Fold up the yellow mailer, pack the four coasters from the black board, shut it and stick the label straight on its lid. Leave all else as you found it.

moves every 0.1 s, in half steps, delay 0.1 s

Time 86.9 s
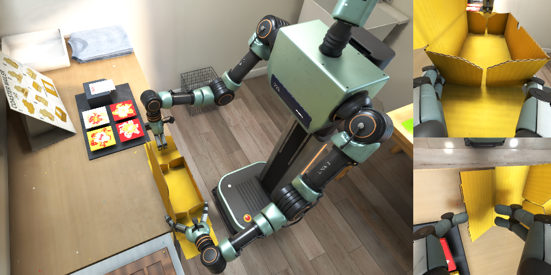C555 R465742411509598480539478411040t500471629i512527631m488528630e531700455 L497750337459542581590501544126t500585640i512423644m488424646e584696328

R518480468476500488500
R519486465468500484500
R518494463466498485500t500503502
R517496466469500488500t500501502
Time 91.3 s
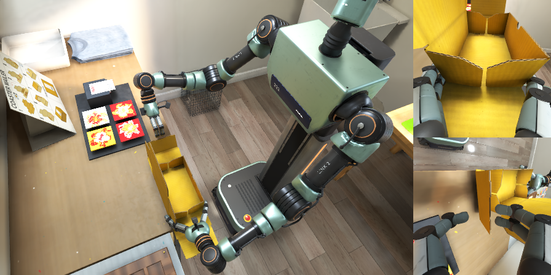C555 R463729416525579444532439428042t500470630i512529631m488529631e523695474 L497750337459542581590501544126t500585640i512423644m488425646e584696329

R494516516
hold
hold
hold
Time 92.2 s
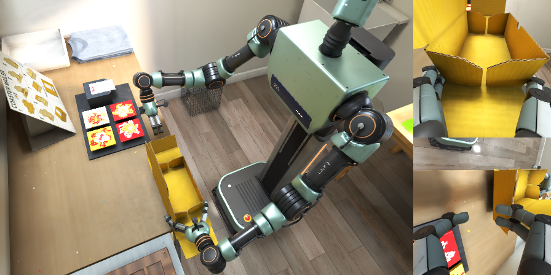C555 R462732419524581446533441426042t500470630i512529631m488529631e523695475 L497750337459542581590501544126t500585640i512423644m488425646e584696329

R502502499
R506524492 Lt500490505i500502502m500511504
R511546480498500501500t500498500i500503500m500502500 Lt500491504i500502501m500510503
R518544461491500496500 Li500502501m500509503
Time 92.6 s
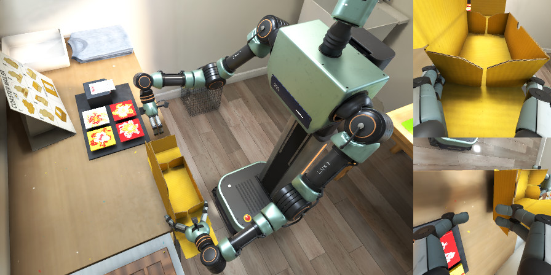C555 R462736418524581446533441426042t500470630i512529631m488529631e524696473 L497750337459542581590501544126t500585640i512422644m488424646e584696329

R524528447483502492500t500497501i500504501m500503501 Lt500492504
R529516442478502490500t500497502i500503502m500503502 Li500502501m500509503
R529512443476500488500i500503502m500503502
R525508449479500492500t500498501i500503503m500502502 Lm500508503
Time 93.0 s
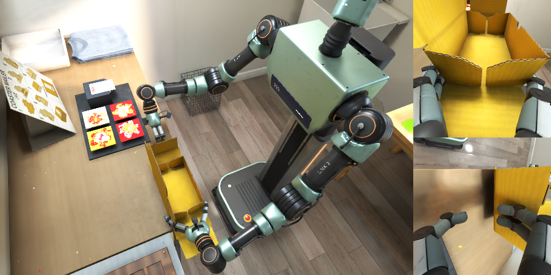C555 R467742407528572437529431434049t500467631i512533632m488533632e527698468 L497750337459542581590501544126t500584640i512421644m488424646e584696329

R519504459484500494500i500501501m500501500
R521500458489500497500i500501501
R521496458493500498500t500502498i500498498m500498498
R519488465495500497500t500503499i500498500m500498500
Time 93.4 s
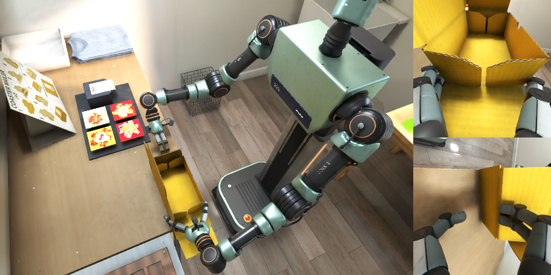C555 R471742398531563429526423442052t500465632i512535633m488534633e528699464 L497750337459542581590501544126t500584640i512421644m488424645e584696329

R515482475495500497500t500503499i500497500
R512478478t500503499m500498500
R512480476505500503500i500499500m500499500
R513484473512500505500
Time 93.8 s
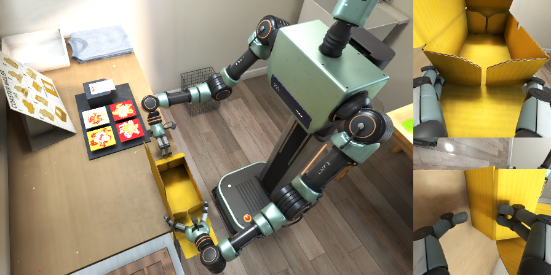C555 R474739392532561428525421444045t500469630i512531632m488531632e530700462 L497750337459542581590501544126t500584640i512421644m488424645e584696329

R514486471517500508500t500499500i500500498m500500498
R516490468519500509500m500500498
R516494468522500510500
R513500473526500511500
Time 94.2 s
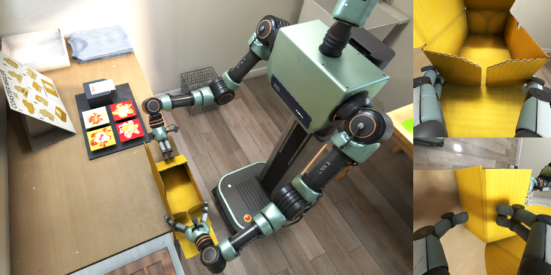C555 R476737386529571436529430435044t500469629i512530630m488530630e533701454 L497750337459542581590501544126t500584640i512421644m488424645e584696329

R510506478529500514500t500502500
R509516487531500514500t500501500i500499501m500499501
R505526494531500514500t500504500i500496501m500496501
R504532499526500511500t500502499i500499500m500499500
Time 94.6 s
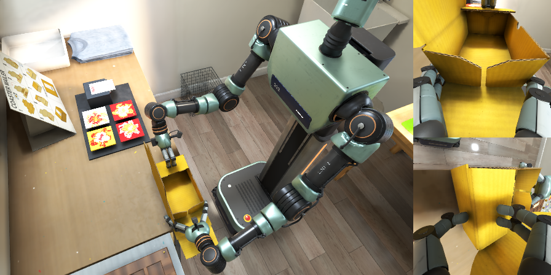C555 R478740383520586454535450421043t500470629i512529630m488529630e537701444 L497750337459542581590501544126t500584640i512421644m488424645e584696329

R502534501522500510500t500504499i500499499m500499499
R502534506
R500528506506500500500i500498500m500498500
R504526505512500497500
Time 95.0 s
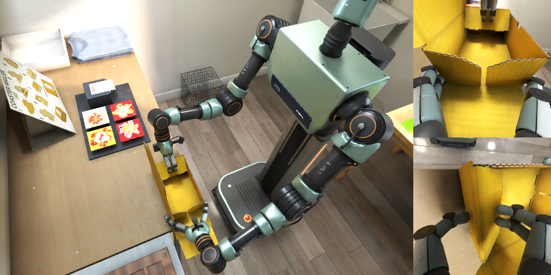C555 R478747384517591463537459416039t500473628i512529630m488529629e538700441 L497750337459542581590501544126t500584640i512421644m488424645e584696329

R505520503519500494500t500501500
R509518502522498491500t500501500
R507516502521498492500t500502500
R507516502519498494500i500499500
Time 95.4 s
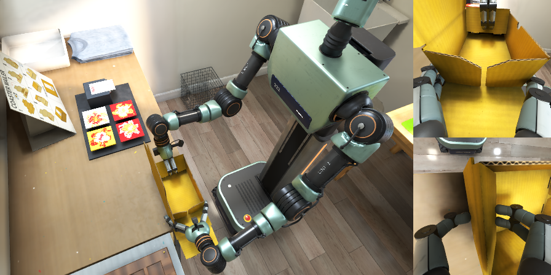C555 R479750384522594475536468412037t500474629i512527630m488528630e536697437 L497750337459542581590501544126t500585640i512421644m488424645e584696329

R505514503518498497500m500498500
R504508501i500499500
hold
Rt500501500i500499500
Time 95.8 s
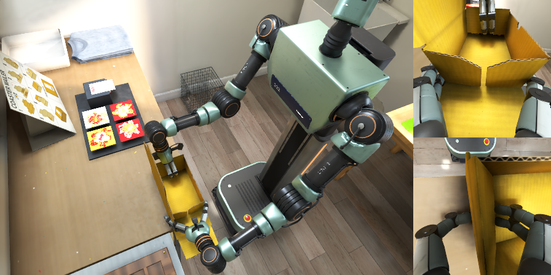C555 R479753384524596484536476410035t500475629i512527630m488527630e535695434 L497750337459542581590501544126t500585640i512421644m488424645e584696329

hold
R501500502t500503500i500498500m500497500
R501500504t500507497i500494498m500494498
R502502506t500507497m500494498
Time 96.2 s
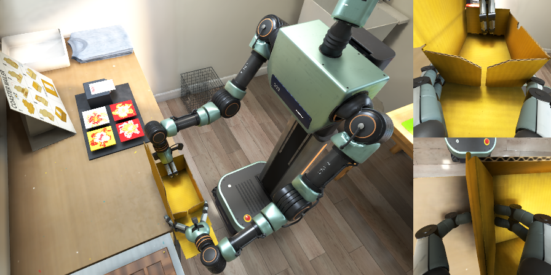C555 R479753385524596484536476410032t500476628i512525630m488526630e534695434 L497750337459542581590501544126t500585640i512421644m488424645e584696329

R500502506497500505500t500508497i500494498m500493498
R497498505490500509500t500508498i500495499m500494499
R498498507483502513500i500495499m500493499
R496498507477502515500t500508498i500494499m500492498
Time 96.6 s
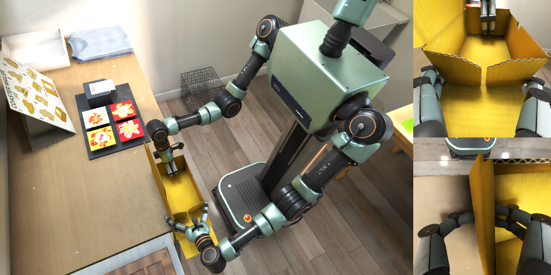C555 R479753386518596478537473411025t500480628i512522629m488523630e538698437 L497750337459542581590501544126t500585640i512421644m488424645e584696329

R496500509475500516500t500508497i500492497m500491496
R496500509473498514500t500508497i500491497m500490496
R500496506471498515500t500508497i500490496m500489495
R505494503468498513500i500489496m500489495
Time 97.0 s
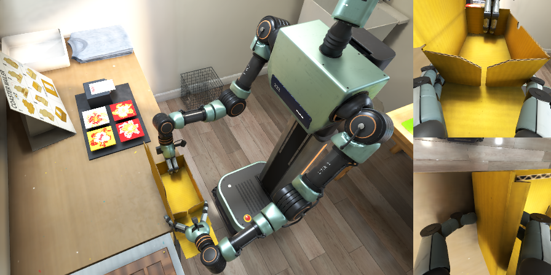C555 R478753386508592462541462417020t500484626i512521630m488520630e544704445 L497750337459542581590501544126t500584640i512421644m488424645e584696329

R507494502468496511500t500508498i500489495m500489495
R504494501468496511500i500488495
R502496499479496508500t500509498i500488494m500489494
R502498499488498503500
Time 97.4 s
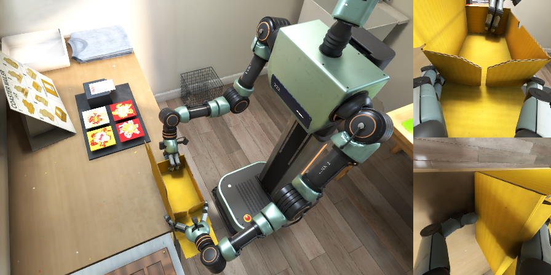C555 R478752386502585447546452425018t500484627i512520631m488519631e549707452 L497750337459542581590502544126t500584640i512421644m488423645e584696329

Rt500510496i500487493m500488493
hold
hold
hold
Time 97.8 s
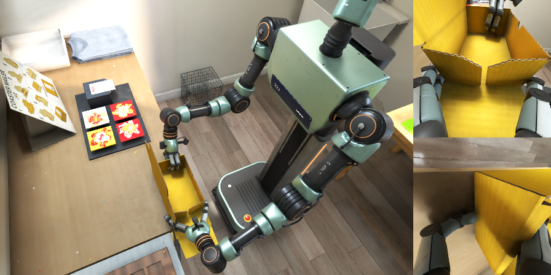C555 R478752386502585447545452425018t500484627i512519631m488518631e549707452 L497750337459542581590502544126t500585640i512421644m488424645e584696329

R502498499486496508500t500509498i500490494m500491493
R499498498476494519500t500507499i500491495m500492494
R499500498474494526500t500506499i500492495
R498504499475496528500t500506499m500493494
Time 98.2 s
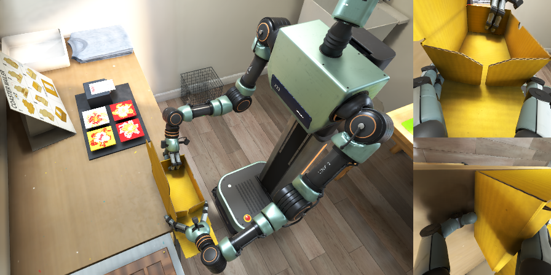C555 R478751386494580440552451430019t500482628i512519631m488518631e553709455 L497750337459542581590502545126t500584640i512421644m488423645e584696329

R498512499480498531500i500492495m500494495
R500522500484498530500t500507498i500493496m500495496
R502526501487496520500t500508496i500494498m500496498
hold
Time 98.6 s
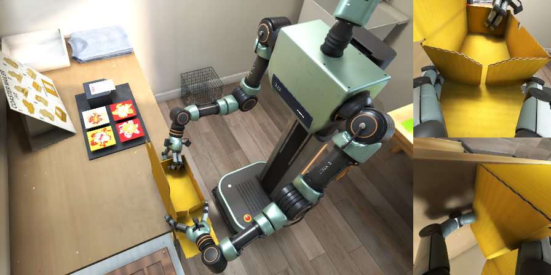C555 R476750385482573434559454433019t500481629i512519629m488517629e559710457 L498750337459542581589502545126t500584640i512421644m488423645e584696329

R506530505
hold
Rt500507497
hold
R508528506493496506500t500509496i500493498m500496498
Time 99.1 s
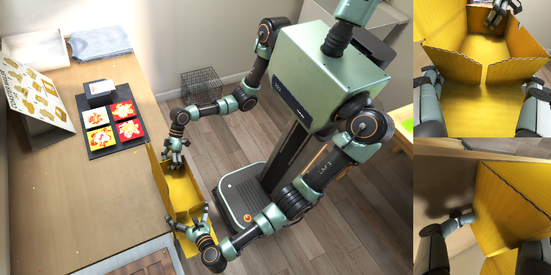C555 R476750385482573434558454433019t500482628i512519629m488517629e558710457 L498750337459542581589501545126t500584640i512421644m488423645e584696329

R510520505497494497500t500513493i500490496m500492496
R510512505500494485500i500489496
R512508505502496479500t500513493
R512502505507498475500
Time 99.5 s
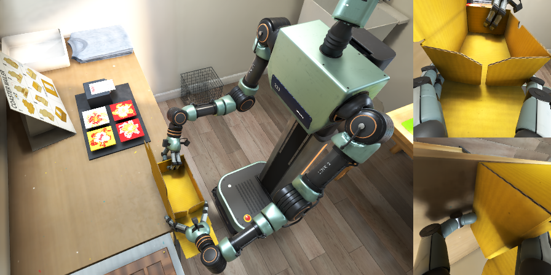C555 R477751386492578438553451431015t500484627i512516629m488515629e555710456 L497751337460542581590500545126t500585640i512421644m488424645e584696329

R512502505511498474500i500492497
R511502501514500477500t500513494i500490496m500491496
R508504500508500485500
R506502500 L499496502499498502500
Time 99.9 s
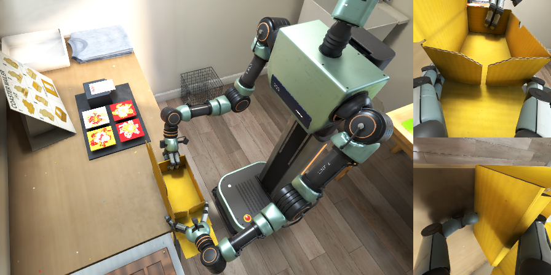C555 R478751386501583444547450427012t500486626i512515630m488515629e549708453 L498751337460542581590500544126t500585640i512421644m488424646e584696328

Rt500511496i500490494m500490496
R504502501499500498500
hold
hold
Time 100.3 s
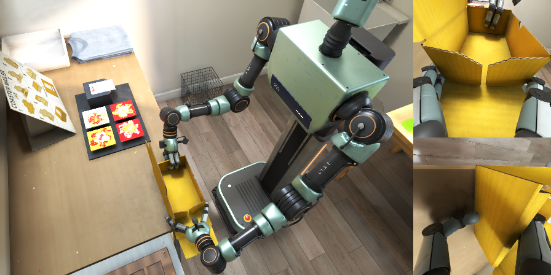C555 R478751386501583444546450427012t500487627i512515630m488515629e549708453 L498750337460542581590500544126t500585640i512421644m488424646e584696329

R504504499492498507500t500509497i500491494m500491496
R504504499484496515500t500507498i500492495m500492497
R504506499480496523500t500506498m500493497
R501510498481498528500t500506499i500492495 L497498505
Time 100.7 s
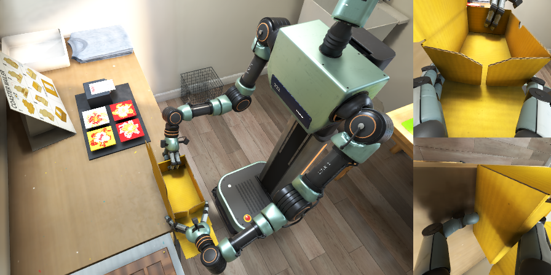C555 R478751386494578438552449432013t500486627i512516630m488515630e553709456 L498750337460542581590501544126t500585640i512421644m488424646e584696329

R499516498486500529500t500506499i500493496m500494497 L497500505
R500526500488498529500t500507498i500494498m500495498
R502534499491498519500m500496497
R505540503i500495499
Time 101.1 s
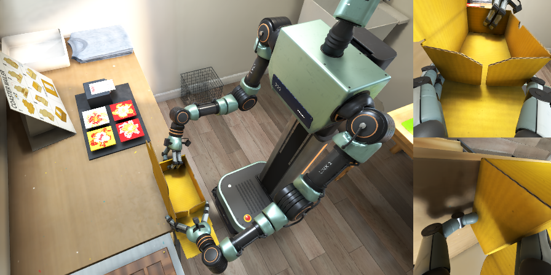C555 R476750385482572433559454434013t500485627i512516629m488514630e558710458 L498750337459542581590501545126t500585640i512421644m488424646e584696329

R507540502
R509540504494494508500t500506498m500497498
R509538502
hold
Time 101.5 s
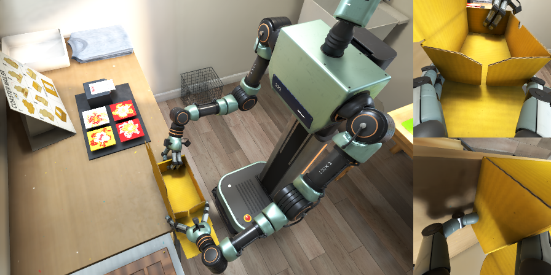C555 R476750385483573434558453433013t500486627i512518629m488514630e558710458 L498750337459542581589500545126t500585640i512421644m488424646e584696328

hold
R509524504498496499500t500505499i500494499m500498499
R511512503500496487500t500503500i500495500m500499499 Lt500492504i500501500m500507503
R511506503505496480500t500502500i500496500m500500499
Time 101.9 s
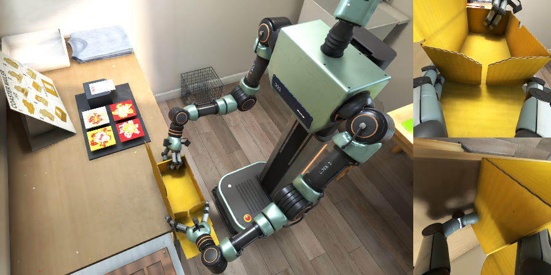C555 R477751386489576436555451432013t500486627i512517629m488515630e556710457 L498751337460542581590500545126t500585640i512421644m488424646e584696328

R511502503508496477500t500501500i500498500 Lt500492504
R511502503512498478500t500501500i500499500 Lm500506502
R509506502517502478500m500500501 Lt500492504
R508508500524504481500i500500501
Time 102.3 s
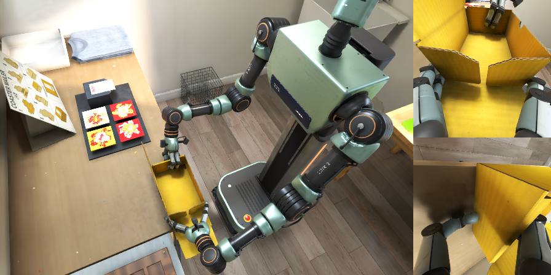C555 R478751386501583445546450427014t500485627i512516630m488516630e550708453 L498750337460543581590501544126t500585640i512419643m488424646e584696329

R506510498527504484500t500500501
R500510500529502485500 Lt500493504
R496510501532502487500
R498504499532502487500t500501500
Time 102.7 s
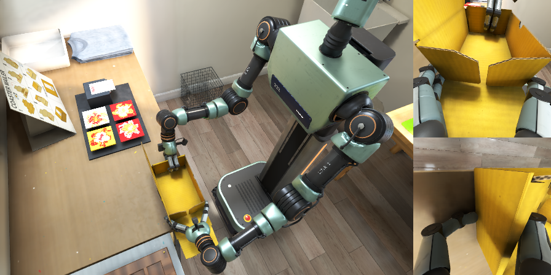C555 R478753386509591460541460418015t500485628i512517630m488516631e544704445 L497750337459542581590501544126t500586640i512419643m488424645e584696329

R503500497529502485500t500500499i500501500m500501500
R507498494527500486500t500498499i500502500m500502500
R507498494523500485500
R505498496514500490500
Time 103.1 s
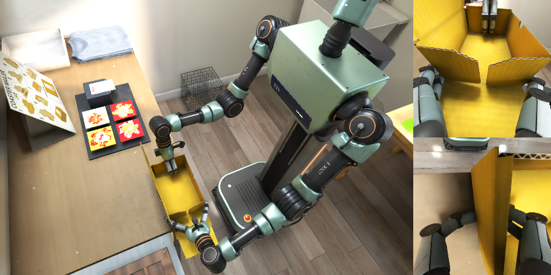C555 R478753386519596479537473411020t500481628i512518631m488518631e538698437 L497750337459542581590501544126t500586640i512419643m488424645e584696329

R504498499
R504498501502498499500
Rt500503499
R502498501500500500500
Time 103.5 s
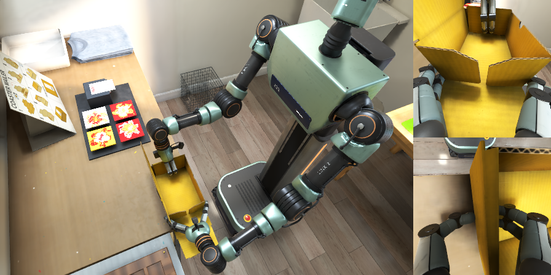C555 R479753386520596481537474411020t500481628i512519631m488518631e537697436 L497750337459542581590501544126t500586640i512419643m488424645e584696329

hold
R502498501498500501500t500501501
R501500502490500507500t500503500i500497499m500497499
R500500506481500514500t500506498i500494498m500494498
R498502509475500516500t500512494i500491495m500490495
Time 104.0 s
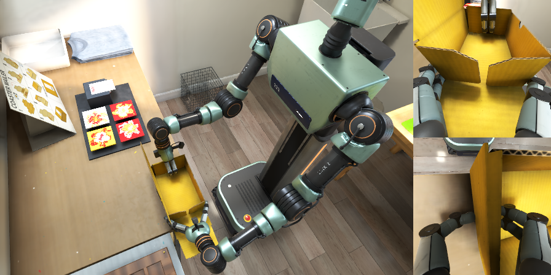C555 R478753386514595473539469413016t500483628i512516630m488516630e540700439 L497750337459542581590501544126t500586640i512419643m488424645e584696329

R498500509473500514500t500514492i500490495m500489494
R501496504470500513500m500493496
R506492500468498513500t500511495i500492498m500492498
R508492498468496513500m500492497
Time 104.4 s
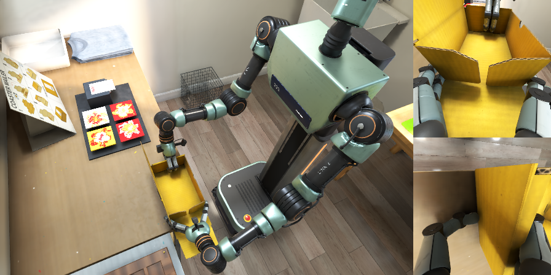C555 R478753387506590457542458419009t500487627i512513628m488512629e546705447 L497750337459542581590502544126t500586640i512419643m488424645e584696329

R506492498470496513500t500512494
R504494499478496509500i500491495m500492494
Rt500513492i500491495
hold
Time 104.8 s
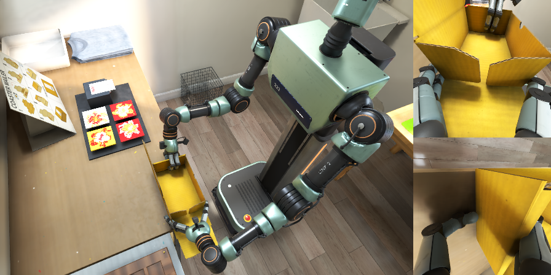C555 R478752387502585447545452425010t500485629i512513630m488512631e549707452 L497750337459542581590503544126t500586639i512420643m488423645e585696329

hold
R501496498484496511500t500512493i500493497m500493495
R501496498475494520500t500511494i500494497m500495496
R499500498472494527500t500510494i500495497
